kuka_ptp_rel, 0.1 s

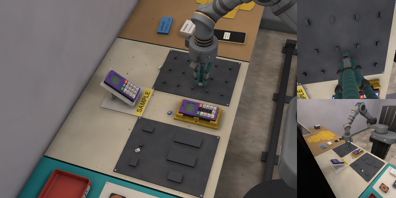R joints 88 -80 44 97 -12 45 35, 465 -211 801, 1 0 -100, -81 -59 0, 19. Torso joints 696. Camera 265 735 1830, 27 -59 -76, -94 -34 -7

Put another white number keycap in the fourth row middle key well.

PTP_REL {A1 0.26, A2 -1.10, A3 -1.06, A4 0.95, A5 -0.08, A6 0.13, A7 4.40}
GRIP(16.2)
